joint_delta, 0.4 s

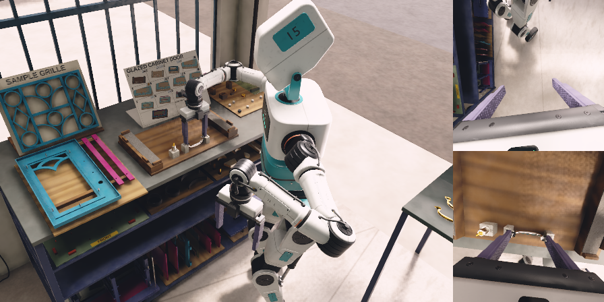R joints 74 53 -73 112 83 -98 109, 420 -234 66, -1 0 -100, -78 -62 1, 93. L joints 117 102 -94 131 101 -111 83, 260 420 168, 0 0 -100, -79 61 0, 128. Torso joints 372. Base. Camera 350 1222 1123, -4 -79 -61, -100 2 4

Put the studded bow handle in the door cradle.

R498500499501498502500519 B500500500
